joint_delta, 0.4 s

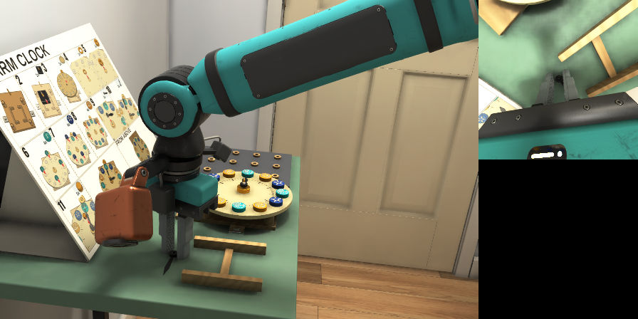R joints 13 9 108 0 64 -74, 694 -145 12, 0 0 -100, -88 48 0, 18. Camera 602 520 439, 1 -92 -39, -100 -3 6

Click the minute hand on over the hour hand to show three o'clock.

R500501499500501500494
